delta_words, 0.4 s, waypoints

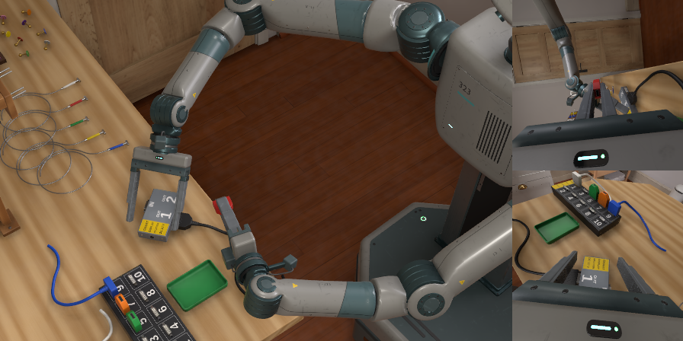R -249 1560 1053, -17 70 -69, -97 -1 23, 98. L -80 1474 1031, -34 11 93, 9 99 -9, 14. Camera 1614, 0 79 61, 100 1 0

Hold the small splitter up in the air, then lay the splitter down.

R left 1 down 34 near 7 ccw 1 close 10 L right 0 tipaway 0 close 14
